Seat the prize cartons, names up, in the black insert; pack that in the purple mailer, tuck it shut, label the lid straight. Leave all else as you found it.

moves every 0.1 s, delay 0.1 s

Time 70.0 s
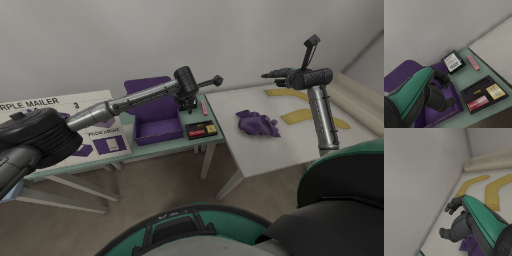C553 R582581382453551572587514547044t515518625i524576625m506577625r490541566l478539559e593594260 L495602350507600499523497403029t515475624i524432626m506432625r490459565l478461559e423558283

R466529506491504496500 L469455496502500498500
R465528505491504496500 L465458500502500497500
R464529505491503496500 L462462504503501497500
R465529506491503496500 L460468509503501497500
R465529506491504497500 L459475514504501497500
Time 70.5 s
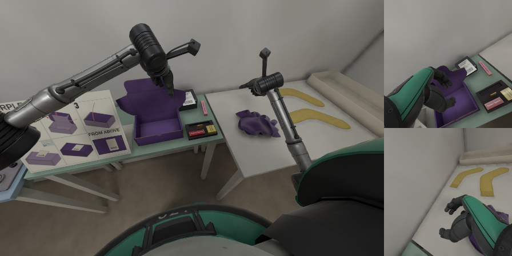C553 R564597385463565566592514538044t515517625i523576625m506577625r490541566l478539559e583597269 L477579349511599503522501403029t515475624i524432626m506431625r490460566l479461559e408552277

R465529505491504497500 L459484519504501496500
R465529505491504496500 L459491523505500495500e480498485
R466529506491504496500 L461498525505500496500
R466529506491504496500 L464502525505501496500
R466529506491504496500 L471505522504500497500
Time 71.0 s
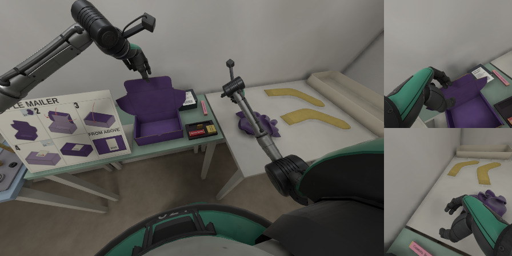C553 R545614388472578556595514528044t515517625i523576625m506577625r490541566l478539559e568598278 L455571361519598511521507403029t515475624i524432626m506431625r490460566l479461559e397550270

R466528505491504496500 L479505517503500498500
R466528505492504497500e473487520 L488504510502500498500
R468527505492503497500e477483522
R474522504493503497500e476484518
R480516503495502498500
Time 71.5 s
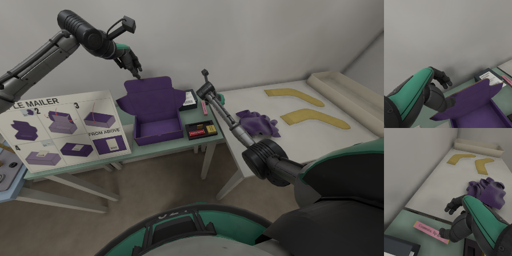C553 R527630391482588545598511519044t515517625i524576625m506577625r490541566l478539559e552593289 L446574368523596515521510403029t515475624i524432626m506431625r490460566l479461559e395552268

R488509501497501499500
R496503500
hold
hold
hold
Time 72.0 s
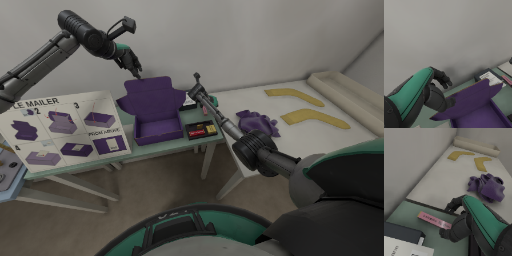C553 R521635392485590541598509516044t515517625i523576625m506577625r490541566l478539559e545589293 L446574368523596515521510403029t515475624i524432626m506431625r490460566l479461559e395552268

hold
hold
R496502503499500497500t500504500i500497500m500497500
R492504507499501495500t500506500i500495500m500495500
R492507507500501496500m500495500
R494510504500500497500t500505500i500496500m500495500
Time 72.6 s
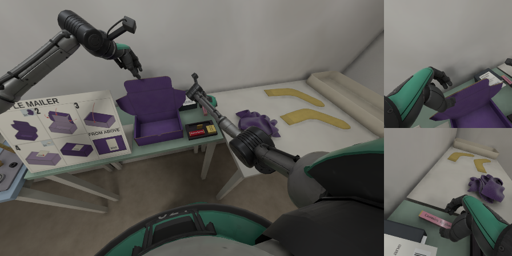C553 R519636393488591540599506516039t515520625i523573625m506574625r490541566l478539559e541586295 L446574368523596515521510403029t515475624i524432626m506431625r490460566l479461559e395552268

R497511501t500505500i500496500m500495500
R500508500i500496500m500495500
R501506499t500505500i500496500m500495500
R500503499t500505500i500496500m500495500
Rt500505500i500496500m500495500
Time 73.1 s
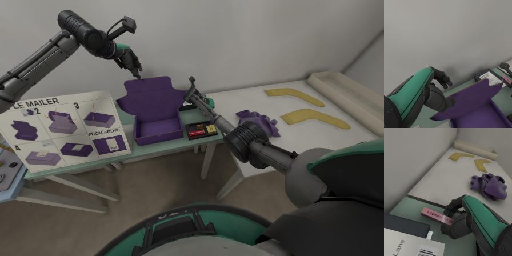C553 R518641394490591540599503516025t515527625i523567625m506566625r490541566l478539559e538584297 L446574368523596515521510403029t515475624i524432626m506431625r490460566l479461559e395552268

R500500500t500505500i500495500m500495500
R500500500t500501500i500495500m500499500
R500498500t500502499i500499500m500499499
R500488500t501509497i500498499m500496498r500500499l501500499
R501479501500499500500t502516495i499496498m500493497r500500497l501500497
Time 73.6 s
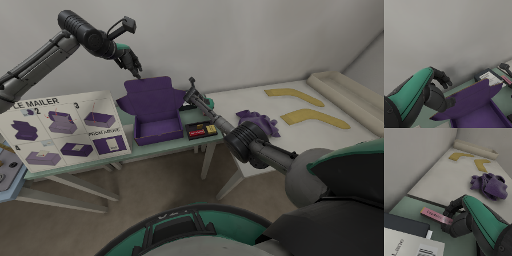C553 R518641394490591540599503516018t515530625i524562626m506563626r490541566l478539559e538584297 L446574368523596515521510403029t515475624i524432626m506431625r490460566l479461559e395552268

R507477501500493500500t502519494i499492497m500491496
R514480501500487500500t501516495m500490496r500500497l501500497
R518487501500484500500t499514496i499495499r500500497l501501498
R519493501500482500500i499496499m499489496l501501498
R518497501500481501500t499514495r500500497l500500498
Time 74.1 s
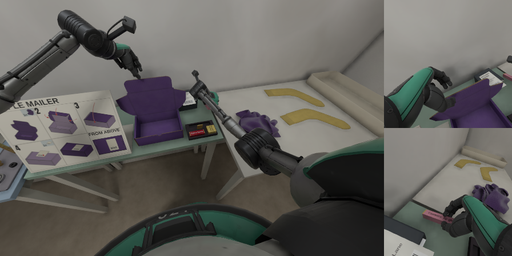C553 R523631394484591538595503532012t517534624i524560624m507563625r490540562l479539556e548589293 L446574368523596515521510403029t515475624i524432626m506431625r490460566l479461559e395552268

R518497502500482501500l500500498e534505491
R517497501500482500500
R516497500500482500500t498514495m500489495r500501497l500501498
R513498498500482501500
R509498496501482501500
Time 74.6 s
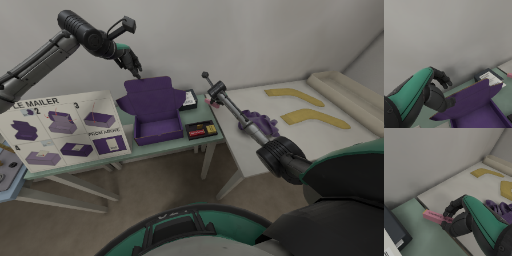C553 R532630394473592530578503562012t517535624i523560625m506563626r490540559l479540553e565592288 L446574368523596515521510403029t515475624i524432626m506431625r490460566l479461559e395552268

R505498494501483501500
R502498492500484500500r500501499l500501499
R499499490500484500500
R497499489500484501500
R495500488500484501500t497513496r499501499
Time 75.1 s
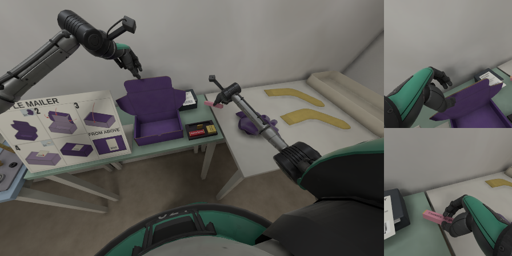C553 R534629390465591520554503584012t516535624i523560625m506563626r490542556l478541551e577592283 L446574368523596515521510403029t515475624i524432626m506431625r490460566l479461559e395552268

R493500488500484501500e516495495
R491500487500484500500
R490500486500485500500
R489500485500485501500
R487500484500485501500
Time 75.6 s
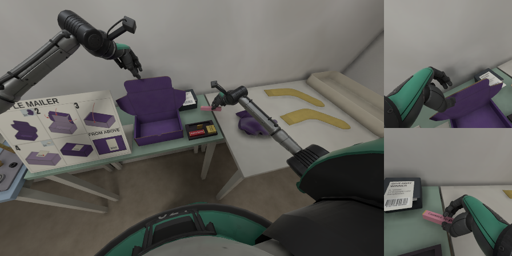C553 R529630383460591508527503596012t515534624i523559624m506563626r490543556l478542551e584590280 L446574368523596515521510403029t515475624i524432626m506431625r490460566l479461559e395552268

R486500484500485500500
R485501484500485500500
R484501483500486500500
R484501483499486501500
R483501482499486501500
